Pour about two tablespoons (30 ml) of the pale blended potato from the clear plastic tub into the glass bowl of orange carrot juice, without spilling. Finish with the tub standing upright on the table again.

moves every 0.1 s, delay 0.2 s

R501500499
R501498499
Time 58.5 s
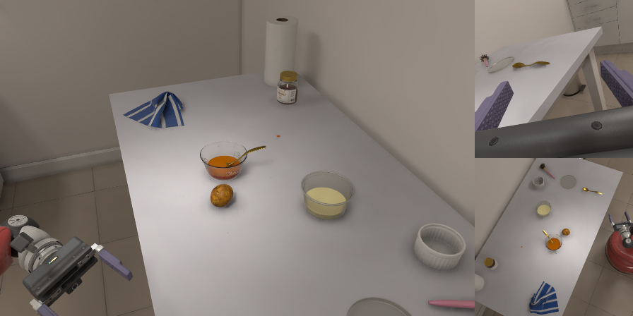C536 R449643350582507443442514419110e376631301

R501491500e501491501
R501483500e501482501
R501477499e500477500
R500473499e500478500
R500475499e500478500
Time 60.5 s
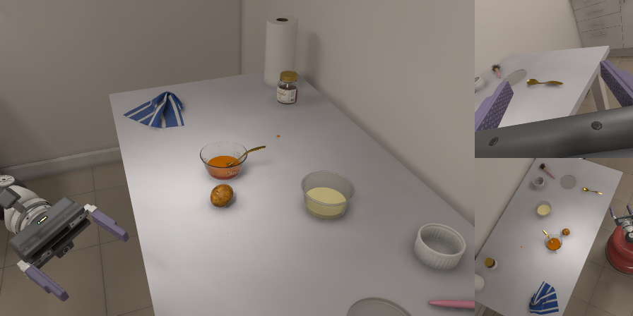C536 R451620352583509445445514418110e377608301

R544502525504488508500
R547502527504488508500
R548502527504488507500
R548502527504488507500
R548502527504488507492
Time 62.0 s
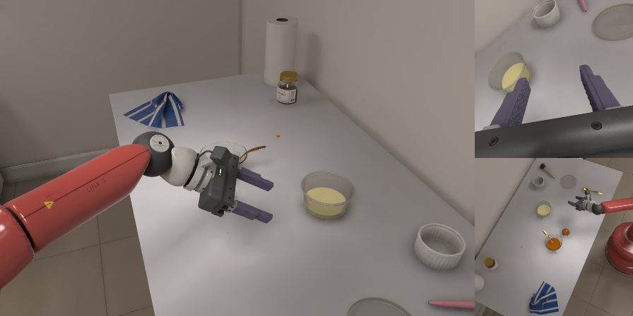C536 R521625394586550505494521402056e414603322

R541511526505486509500
R537512524505486509500
R529512519505487507500
R520511514504489506500
R511507508503492504500
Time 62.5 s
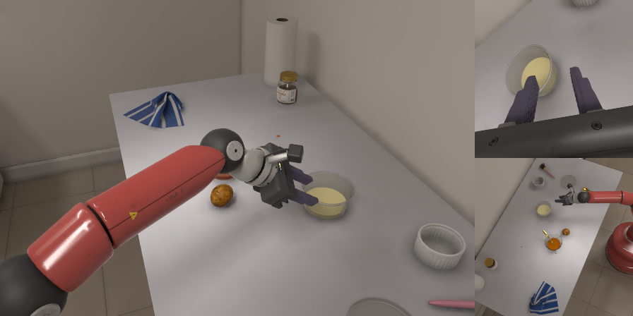C536 R544632409572562531515530406040e439610331

R506504504502495503500
R502501501
hold
hold
hold
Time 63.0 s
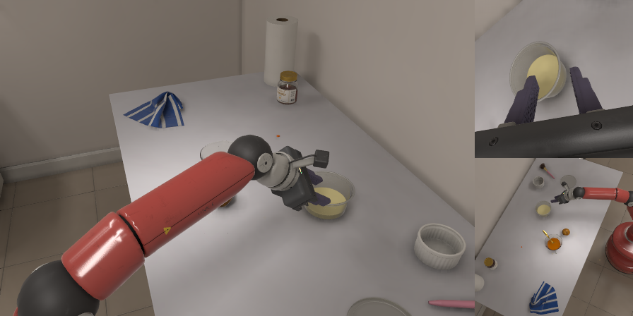C536 R547634412566564539521534408040e445613331

hold
hold
R499499498
hold
hold
R499499499
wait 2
R503505501
R507511503500500500497
R512519506
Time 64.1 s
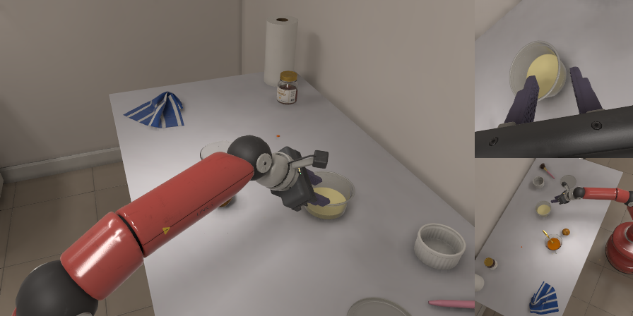C536 R547635412566564539521534408040e445613331

R516522508501500500492
R519524510
R520522510500500499495
R518519509
R514514508
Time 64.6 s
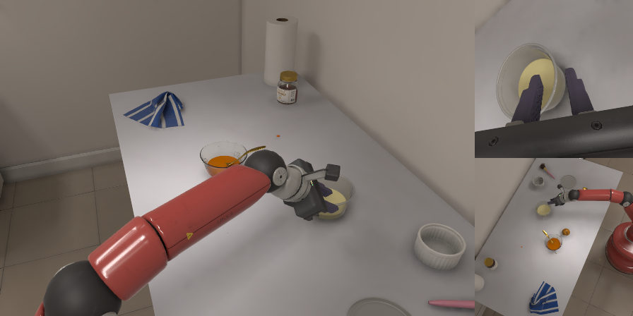C536 R555646416566565539520534408024e451617335

R510509505
R506505503
hold
hold
hold
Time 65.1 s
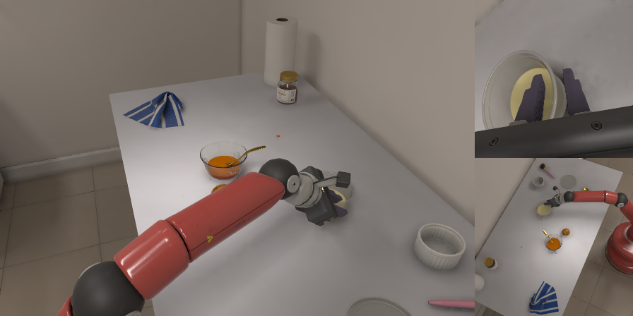C536 R561652420566564539521534408024e457622339

R500499499500500500483
hold
hold
R499500499
hold
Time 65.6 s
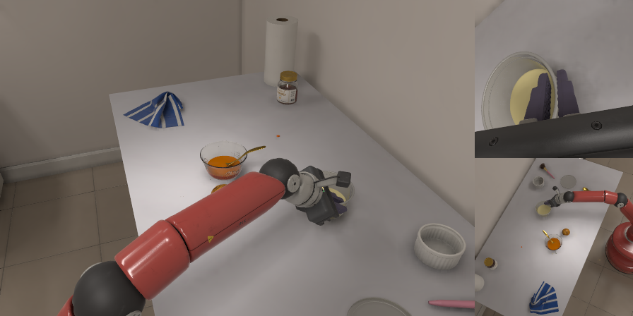C536 R562652420566564538521534408010e458623339

R499500499501500500497
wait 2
R499495499
R499489500
R497477500
R493468502500499500500
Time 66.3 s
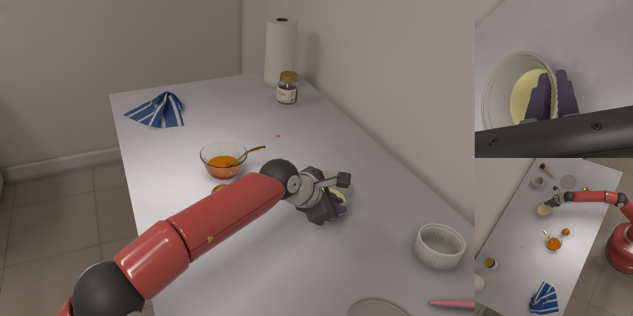C536 R561651420566564539521534408010e458623339

R484461506500497500500
R476460512500496500500
R466464516499495499500
R461471520497494497500
R461475519494494494500
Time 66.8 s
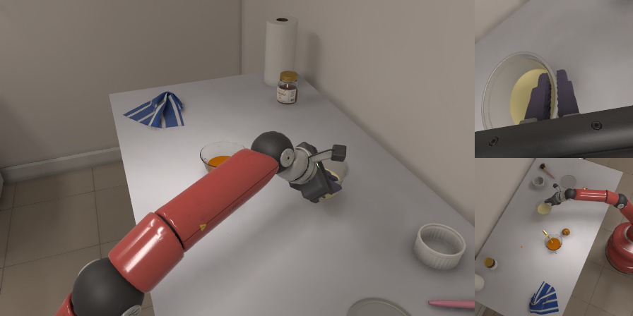C536 R554634424565564541525533409010e455622342

R464479517490494492500
R468482515488495491500
R472484514488496490500
R474485513488497489500
R475486512488497489500
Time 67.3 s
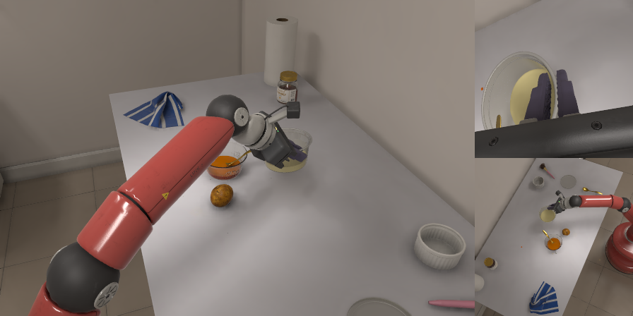C536 R537624433567563538536517408010e447618346

R476487512489497489500
R477488512489498489500
R476490512488498489500
R476491513488498489500
R476492513489498489500
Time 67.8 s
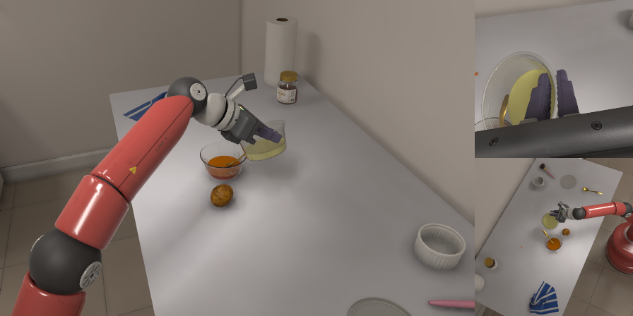C536 R523617441579555528541486410010e437617353

R477493513489499489500
R479495511490499490500
R482497509492499492500
R487498505494500494500
R492499503496500496500
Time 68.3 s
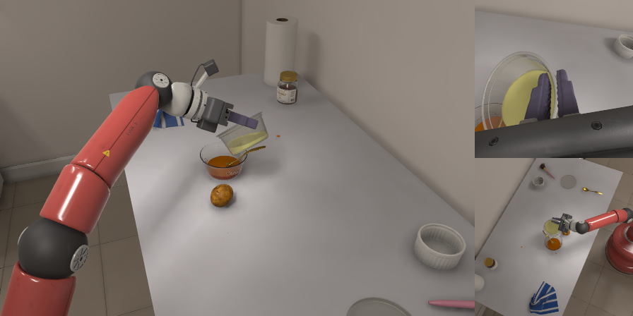C536 R512615447587545520539462416010e431618358

hold
R499499499
hold
hold
hold
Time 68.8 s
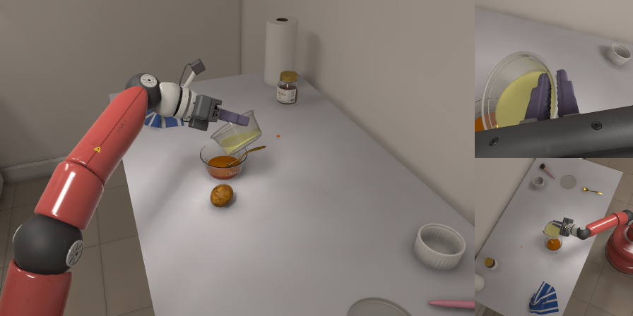C536 R508615449590540518537454419010e429618360

R498498500499500498500
R497498501496500496500
R495499504494500494500
R494500505492500492500
R493501506492500491500
